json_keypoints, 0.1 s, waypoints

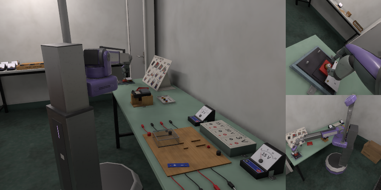R 703 505 77, -1 0 -100, 38 92 0, 9, tips 15 28 121, 15 68 123, 7 36 87, -9 32 78, -18 32 70. Base. Camera -777 -1274 606, 67 68 -31, 71 -71 -4
{"arm": {"points": [703.7, 505.2, 196.7, 697.5, 491.7, 76.8, 708.5, 518.1, 76.7], "thumb": [15.2, 28.2, 121.5], "index": [15.3, 67.7, 122.6], "middle": [6.6, 35.9, 87.0], "ring": [-8.7, 31.5, 78.5], "little": [-17.8, 31.9, 69.9]}, "base": [0.0, 0.0, 0.000]}

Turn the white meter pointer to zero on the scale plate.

{"arm": {"points": [703.8, 505.1, 178.7, 697.7, 492.1, 58.8, 708.4, 517.7, 58.7], "thumb": [15.4, 28.8, 121.5], "index": [14.9, 68.4, 122.6], "middle": [6.5, 36.0, 87.2], "ring": [-9.0, 30.5, 77.2], "little": [-17.3, 32.4, 70.5]}, "base": [-0.6, 0.2, 0.000]}
